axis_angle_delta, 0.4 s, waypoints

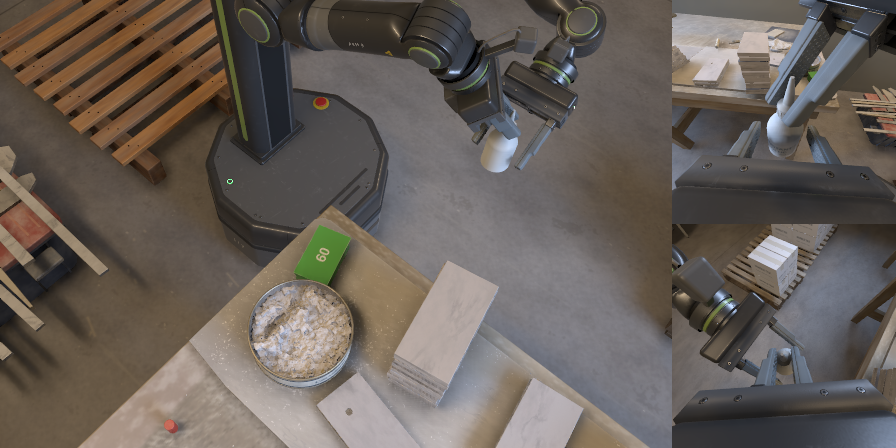R 579 -113 989, 48 39 -78, 63 -78 0, 19. L 579 -114 929, 3 -85 -52, -100 -3 -2, 66. Camera 768 -708 1698, -33 37 -87, 75 66 0

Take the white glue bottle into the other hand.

right position: 0.0 0.0 0.0; gripper: 0.0
left position: 0.0 -0.8 -0.5; rotation: 0.50 0.82 0.28 0.2; gripper: 4.0
